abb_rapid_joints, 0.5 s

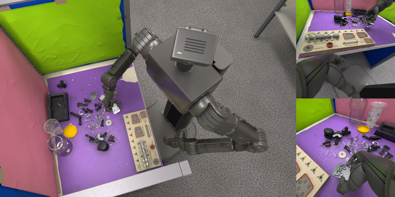R joints -29 30 -3 119 44 -60 34, 294 -191 54, -26 58 -77, 91 -11 -39, 22, tips 14 15 91, 14 61 91, 5 37 57, -8 35 51, -18 34 46. L joints -48 41 -17 126 45 -42 19, 120 126 41, -48 -49 -73, -88 30 38, 81, tips 13 10 103, 18 -89 104, 3 -90 105, -11 -90 102, -24 -88 86. Torso joints 806. Base. Camera 457 249 1385, -25 -26 -93, -79 61 4
T_ROB_R: MoveAbsJ [-29.0,29.6,-2.6,119.1,43.7,-60.1,34.2], vmax, fine, tool0;
T_ROB_R: g_MoveTo 21.6;
T_ROB_R: Set_thumb [13.6,14.8,90.7];
T_ROB_R: Set_index [13.8,61.5,91.2];
T_ROB_R: Set_middle [5.2,36.6,57.3];
T_ROB_R: Set_ring [-8.2,34.8,50.7];
T_ROB_R: Set_little [-18.1,34.0,45.9];
T_ROB_L: MoveAbsJ [-48.1,41.3,-17.3,126.0,45.1,-42.3,19.0], vmax, fine, tool0;
T_ROB_L: g_MoveTo 80.6;
T_ROB_L: Set_thumb [12.7,10.4,103.3];
T_ROB_L: Set_index [17.7,-89.0,104.3];
T_ROB_L: Set_middle [3.3,-89.5,105.2];
T_ROB_L: Set_ring [-10.5,-90.1,102.1];
T_ROB_L: Set_little [-23.7,-87.9,85.7];
Set_torso [806.2];
Set_base [0.0,0.0,0.0];

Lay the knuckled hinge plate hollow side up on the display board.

T_ROB_R: MoveAbsJ [-24.5,19.9,-27.6,129.7,5.8,-69.3,70.0], vmax, fine, tool0;
T_ROB_R: g_MoveTo 6.5;
T_ROB_R: Set_thumb [12.8,17.8,89.7];
T_ROB_R: Set_index [14.8,56.0,90.2];
T_ROB_R: Set_middle [5.2,37.6,55.2];
T_ROB_R: Set_ring [-8.2,35.8,48.5];
T_ROB_R: Set_little [-18.1,34.0,43.8];
T_ROB_L: MoveAbsJ [-48.2,41.4,-17.2,126.1,45.2,-42.2,19.0], vmax, fine, tool0;
Set_base [-0.2,-0.1,0.0];
